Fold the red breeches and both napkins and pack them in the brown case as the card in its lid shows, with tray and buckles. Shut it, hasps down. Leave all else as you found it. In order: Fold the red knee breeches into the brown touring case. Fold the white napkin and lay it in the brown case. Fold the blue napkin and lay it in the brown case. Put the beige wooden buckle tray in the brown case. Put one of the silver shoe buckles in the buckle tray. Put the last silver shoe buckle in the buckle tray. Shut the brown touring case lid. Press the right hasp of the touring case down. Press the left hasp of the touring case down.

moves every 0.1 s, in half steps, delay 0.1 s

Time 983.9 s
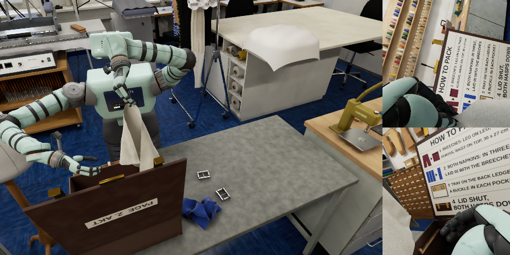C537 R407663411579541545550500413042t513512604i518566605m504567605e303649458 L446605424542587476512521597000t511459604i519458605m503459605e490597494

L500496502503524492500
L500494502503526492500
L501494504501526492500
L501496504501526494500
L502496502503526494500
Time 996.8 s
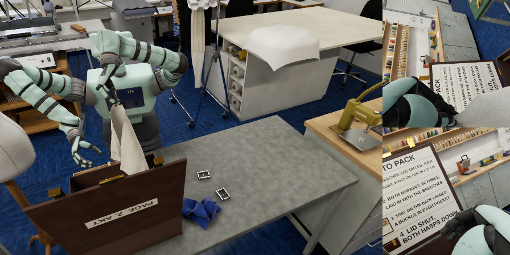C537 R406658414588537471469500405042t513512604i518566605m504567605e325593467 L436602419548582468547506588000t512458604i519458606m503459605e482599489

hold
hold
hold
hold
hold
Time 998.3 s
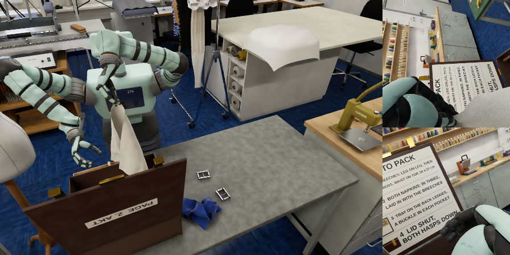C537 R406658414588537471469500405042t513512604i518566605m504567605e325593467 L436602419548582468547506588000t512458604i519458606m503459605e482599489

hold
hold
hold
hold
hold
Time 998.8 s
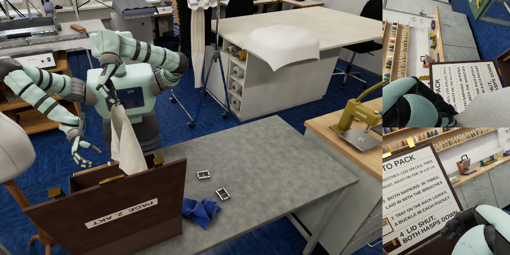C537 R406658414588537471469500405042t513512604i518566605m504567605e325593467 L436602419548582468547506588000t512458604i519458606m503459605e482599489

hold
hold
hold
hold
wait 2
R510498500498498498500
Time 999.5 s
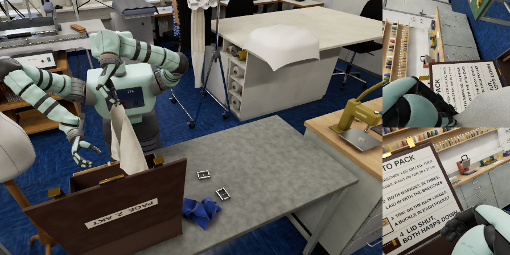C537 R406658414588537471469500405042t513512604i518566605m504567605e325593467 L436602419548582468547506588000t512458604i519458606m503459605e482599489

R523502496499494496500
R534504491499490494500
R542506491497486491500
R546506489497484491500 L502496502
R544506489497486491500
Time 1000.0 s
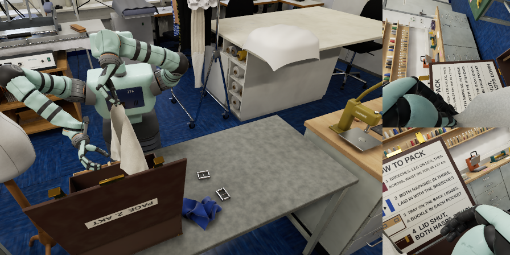C537 R414659412592532479478500403042t513512604i518566605m504567605e328597462 L436602419548582468547506588000t512458604i519458606m503459605e482599489

R536504494497488493500
R525502496499492494500
R514498500499496496500
hold
hold
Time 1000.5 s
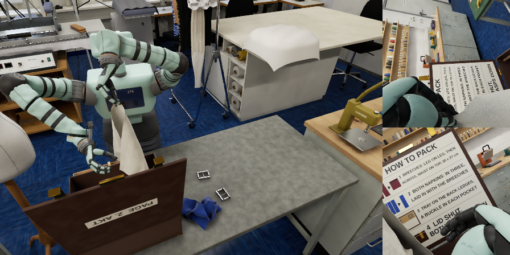C537 R421661410595527486485500401042t513512604i518566605m504567605e332602456 L436602419548582468547506588000t512458604i519458606m503459605e482599489

hold
hold
hold
R502498502
hold
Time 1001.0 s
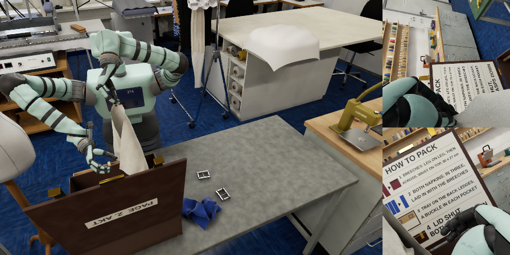C537 R421661410595527486485500401042t513512604i518566605m504567605e332603456 L436602419548582469547506588000t512458604i519458606m503459605e482599489

hold
hold
hold
R504498501500498500500
R507498497500496500500
R511500494500494500500
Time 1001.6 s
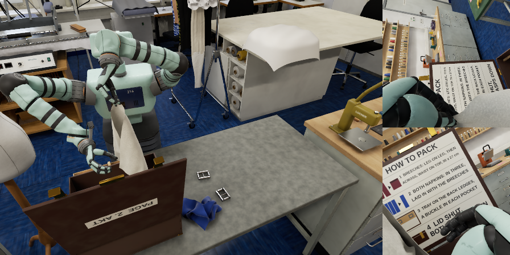C537 R422661410595527486486500401042t513512604i518566605m504567605e332603456 L436602419548582468547506588000t512458604i519458606m503459605e482599489

R513500492500494500500
R515500492500494498500
R515500492500492498500
R515498492500492498500
R515498492500494498500
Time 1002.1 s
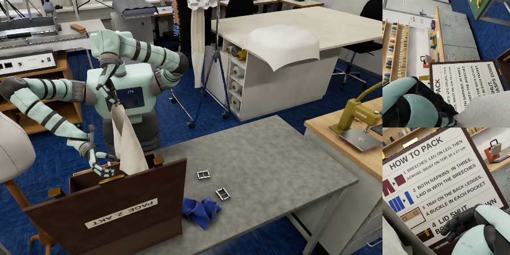C537 R425662407596526493492500400042t513512604i518566605m504567605e333606454 L436602419548582468547506588000t512458604i519458606m503459605e482599489

R515496492498494498500
R515498494498492498500
R513498496
R509498497500496500500
R506498501
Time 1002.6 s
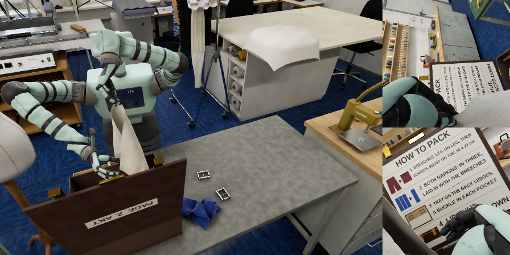C537 R429662405597525499498500400042t513512604i518566605m504567605e333609451 L436602419548582468547506588000t512458604i519458606m503459605e482599489

hold
hold
hold
hold
hold
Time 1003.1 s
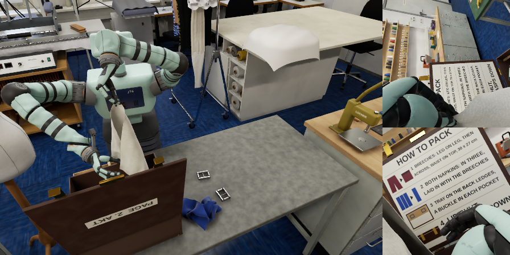C537 R430662405597525500500500400042t513512604i518566605m504567605e334610451 L436602419548582468547506588000t512458604i519458606m503459605e482599489

hold
hold
hold
hold
hold
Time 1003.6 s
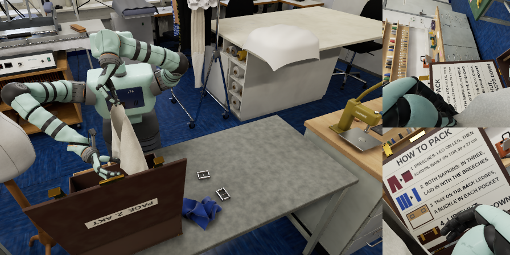C537 R430662405597525500500500400042t513512604i518566605m504567605e334610451 L436602419548582469547506588000t512458604i519458606m503459605e482599489

hold
hold
hold
hold
hold
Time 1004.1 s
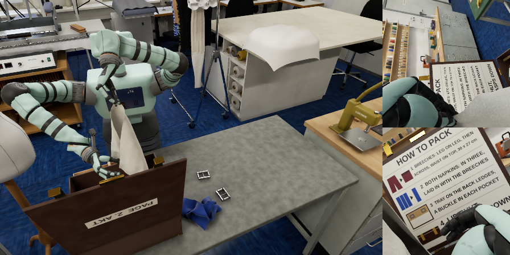C537 R430662405597525500500500400042t513512604i518566605m504567605e334610451 L436602419548582468547506588000t512458604i519458606m503459605e482599489

hold
hold
hold
hold
hold
hold
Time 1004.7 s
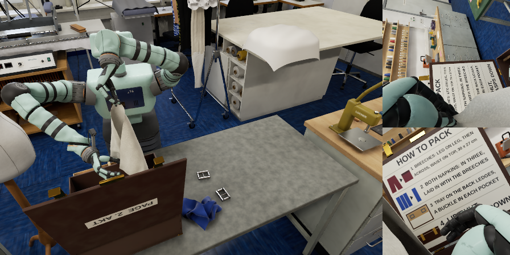C537 R430662405597525500500500400042t513512604i518566605m504567605e334610451 L436602419548582469547506588000t512458604i519458606m503459605e482599489

hold
hold
hold
hold
hold
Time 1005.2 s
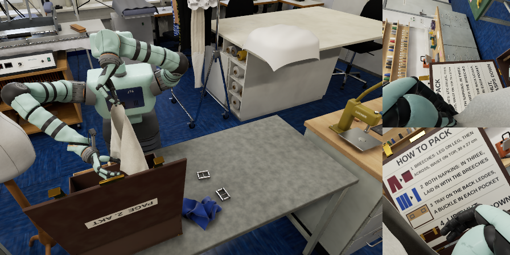C537 R430662405597525500500500400042t513512604i518566605m504567605e334610451 L436602419548582468547506588000t512458604i519458606m503459605e482599489

hold
Rt500501500m500499500
R505496505t500504500i500498500
R509496506t501512498i500493499m500496499
R511498506t500503500i500498500m500499500
R511498506t501511498i500493499m500495499
R511498506t499495501i500502500m500499500
R511498506
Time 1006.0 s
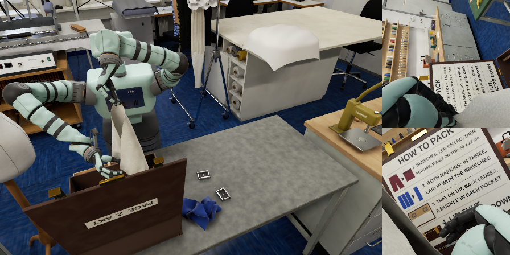C537 R432662405597525500500500400030t513520604i518562605m504564605e336610451 L436602419548582469547506588000t512458604i519458606m503459605e482599489

hold
hold
R502496502t500499500
hold
hold
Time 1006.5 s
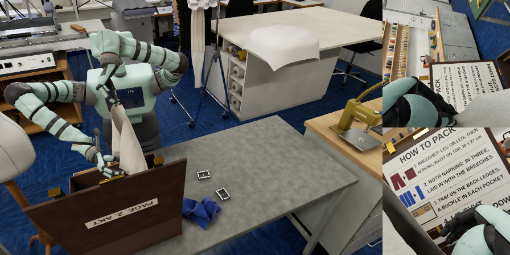C537 R433662406597525500500500400036t512515604i518564605m504563605e337610451 L436602419548582468547506588000t512458604i519458606m503459605e482599489

hold
hold
hold
hold
hold
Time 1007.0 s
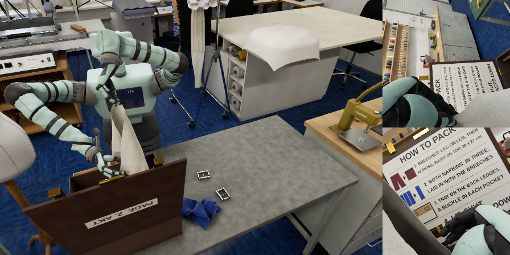C537 R434662406597525500500500400036t512515604i518564605m504563605e337610451 L436602419548582469547506588000t512458604i519458606m503459605e482599489

hold
hold
hold
hold
hold
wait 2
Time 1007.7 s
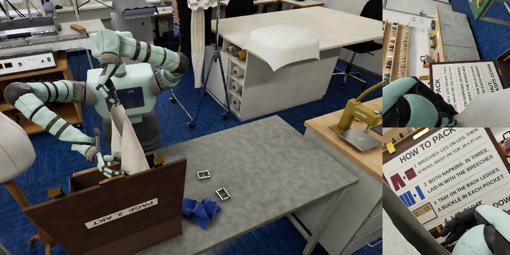C537 R433662406597525500500500400036t512515604i518564605m504563605e337610451 L436602419548582468547506588000t512458604i519458606m503459605e482599489

hold
hold
hold
hold
hold
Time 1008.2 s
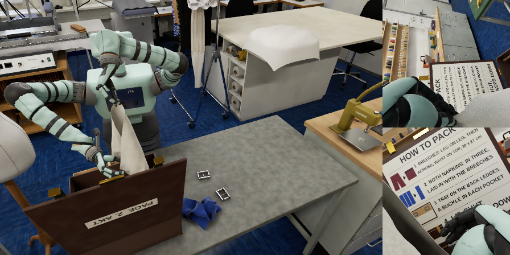C537 R433662406597525500500500400036t512515604i518564605m504563605e337610451 L436602419548582468547506588000t512458604i519458606m503459605e482599489

hold
hold
hold
hold
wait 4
R497496506t500503500i500498500m500497500
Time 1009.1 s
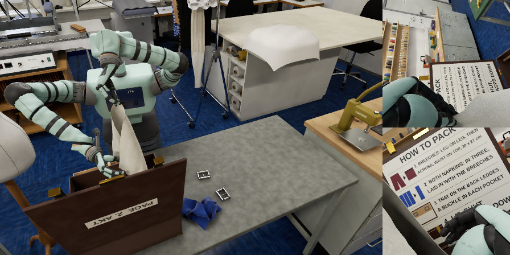C537 R433662406597525500500500400036t512515604i518564605m504563605e337610451 L436602419548582468547506588000t512458604i519458606m503459605e482599489

R493494507t500505500i500496500m500496500
R491492507m500496500
R488492508t500504500i500497500m500496500
R486492510t500504500i500497500m500496500
R487490508i500497500
